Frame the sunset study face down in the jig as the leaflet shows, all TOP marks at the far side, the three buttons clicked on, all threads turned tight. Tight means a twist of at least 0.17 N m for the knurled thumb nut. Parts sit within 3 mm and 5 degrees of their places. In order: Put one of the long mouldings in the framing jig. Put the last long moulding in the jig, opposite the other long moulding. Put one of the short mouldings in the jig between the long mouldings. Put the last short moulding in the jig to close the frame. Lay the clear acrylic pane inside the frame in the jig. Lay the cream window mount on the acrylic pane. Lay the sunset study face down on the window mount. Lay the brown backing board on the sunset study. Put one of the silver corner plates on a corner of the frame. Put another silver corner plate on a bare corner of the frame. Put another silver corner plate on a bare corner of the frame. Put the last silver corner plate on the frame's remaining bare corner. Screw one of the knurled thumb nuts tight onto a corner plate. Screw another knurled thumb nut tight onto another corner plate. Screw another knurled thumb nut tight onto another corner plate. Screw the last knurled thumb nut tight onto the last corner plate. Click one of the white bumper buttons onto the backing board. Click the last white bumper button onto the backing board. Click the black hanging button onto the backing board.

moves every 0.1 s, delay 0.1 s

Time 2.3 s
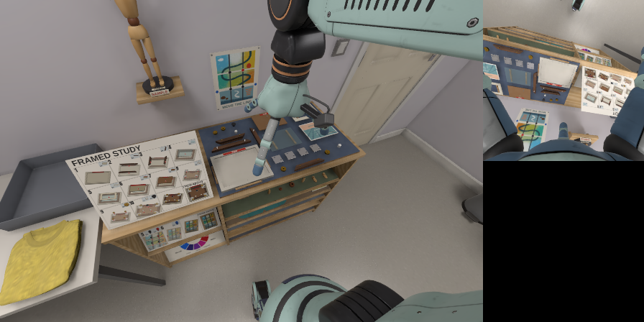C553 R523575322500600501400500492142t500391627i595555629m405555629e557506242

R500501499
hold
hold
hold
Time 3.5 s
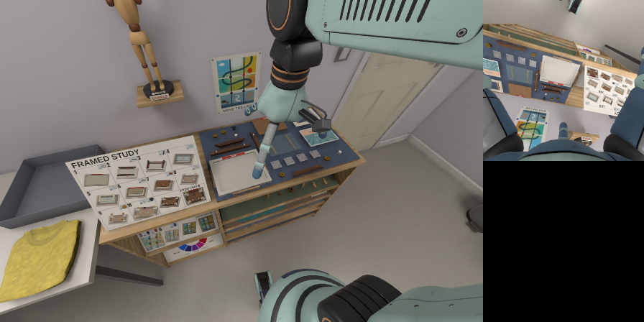C553 R523577322501600501400501492142t500391627i595555629m405555629e556505241

B527470520
B529468522
B531466524
B532465525
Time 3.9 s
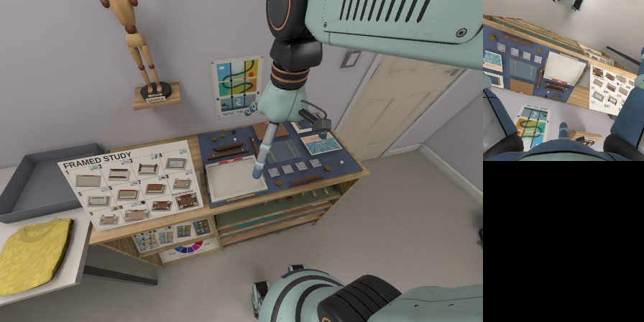C553 R523577322500600501400501492142t500391627i595555629m405555629e555505240

B532465525
B533464525
B532465524
B531466523
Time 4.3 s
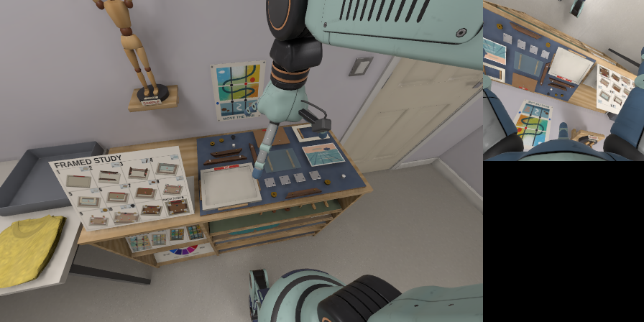C553 R523577322500600501400501492142t500391627i595555629m405555629e555505240

B529468522
B527470521
B524473519
B521476517
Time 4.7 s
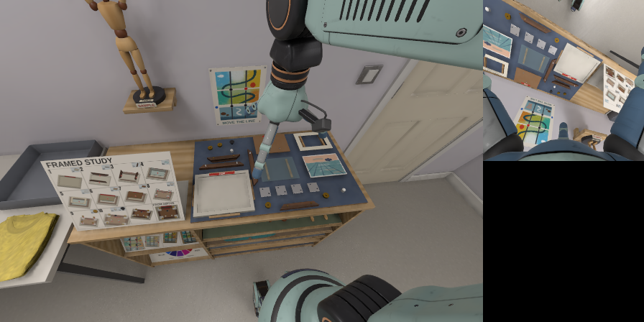C553 R523577322500600501400500492142t500391627i595555629m405555629e555505240

B517480514
B513485510
B510489507
B506494504
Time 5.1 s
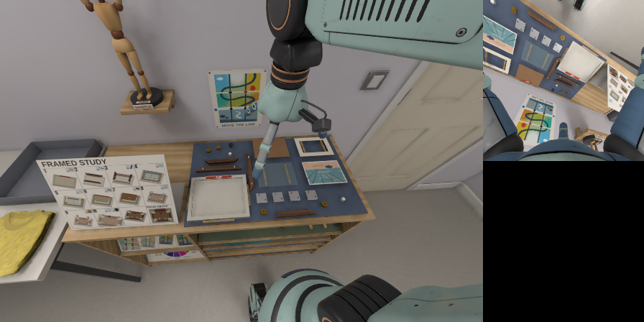C553 R523577322500600501400500492142t500391627i595555629m405555629e556505241

hold
hold
hold
hold
